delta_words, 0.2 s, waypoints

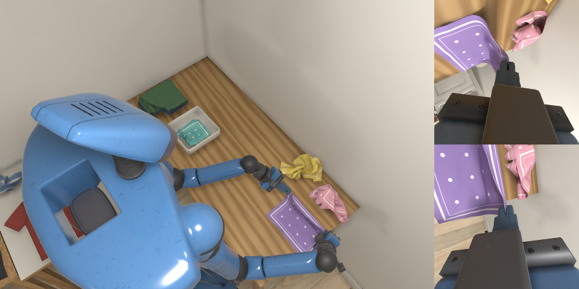R 368 1455 457, 26 73 64, 64 -62 45, 2. L 231 1454 653, 73 64 -24, 66 -59 46, 2. Base. Camera 2378, -4 85 52, 100 5 0

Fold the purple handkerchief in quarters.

R left 12 down 26 near 7 tipaway 1 tipright 1 close 2 L left 12 down 27 near 6 tipaway 0 close 2 B500500500
